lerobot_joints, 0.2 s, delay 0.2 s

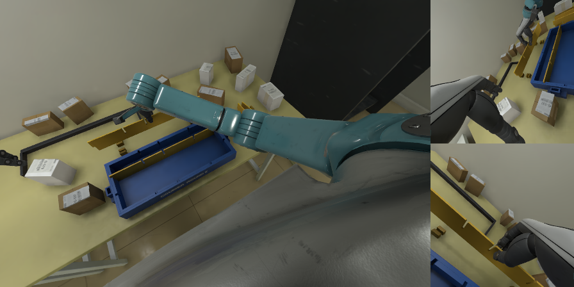R joints 48 6 -47 82 8 -82 47, 576 -46 126, 2 0 -100, 100 -2 2, 0, tips 16 40 124, 22 54 126, 4 55 125. L joints 28 55 -14 114 65 -77 0, 468 310 216, 0 0 -100, -86 50 0, 96, tips 15 12 123, 21 -106 124, 4 -106 125. Torso joints 363. Base. Head -31 58. Camera 109 -35 604, 45 -27 -85, -52 -86 0
{"right_j1.pos": 48.4, "right_j2.pos": 5.9, "right_j3.pos": -47.3, "right_j4.pos": 81.7, "right_j5.pos": 7.7, "right_j6.pos": -81.7, "right_j7.pos": 46.9, "right_grip.pos": 0, "right_thumb_x.pos": 15.8, "right_thumb_y.pos": 39.6, "right_thumb_z.pos": 124.2, "right_index_x.pos": 21.7, "right_index_y.pos": 54.0, "right_index_z.pos": 125.6, "right_middle_x.pos": 4.1, "right_middle_y.pos": 54.8, "right_middle_z.pos": 124.9, "left_j1.pos": 28.3, "left_j2.pos": 55.0, "left_j3.pos": -13.7, "left_j4.pos": 114.0, "left_j5.pos": 64.5, "left_j6.pos": -76.6, "left_j7.pos": -0.3, "left_grip.pos": 100, "left_thumb_x.pos": 15.2, "left_thumb_y.pos": 12.0, "left_thumb_z.pos": 123.1, "left_index_x.pos": 21.2, "left_index_y.pos": -105.6, "left_index_z.pos": 124.2, "left_middle_x.pos": 4.1, "left_middle_y.pos": -106.2, "left_middle_z.pos": 125.3, "t1.pos": 363.0, "forward.pos": 0.0, "left.pos": 0.0, "turn_left.pos": 0.0, "pan.pos": -31.2, "tilt.pos": 58.1}

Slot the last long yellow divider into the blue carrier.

{"right_j1.pos": 38.4, "right_j2.pos": 12.6, "right_j3.pos": -50.7, "right_j4.pos": 106.7, "right_j5.pos": 3.3, "right_j6.pos": -93.1, "right_j7.pos": 52.8, "right_grip.pos": 0, "right_thumb_x.pos": 17.3, "right_thumb_y.pos": 48.5, "right_thumb_z.pos": 121.2, "right_index_x.pos": 21.0, "right_index_y.pos": 47.6, "right_index_z.pos": 123.3, "right_middle_x.pos": 4.2, "right_middle_y.pos": 51.4, "right_middle_z.pos": 123.4, "left_j1.pos": 28.3, "left_j2.pos": 55.0, "left_j3.pos": -13.7, "left_j4.pos": 114.0, "left_j5.pos": 64.5, "left_j6.pos": -76.7, "left_j7.pos": -0.3, "left_grip.pos": 100, "left_thumb_x.pos": 15.2, "left_thumb_y.pos": 12.0, "left_thumb_z.pos": 123.1, "left_index_x.pos": 21.2, "left_index_y.pos": -105.6, "left_index_z.pos": 124.2, "left_middle_x.pos": 4.1, "left_middle_y.pos": -106.2, "left_middle_z.pos": 125.3, "t1.pos": 362.9, "forward.pos": 0.0, "left.pos": 0.1, "turn_left.pos": 0.0, "pan.pos": -31.2, "tilt.pos": 58.1}
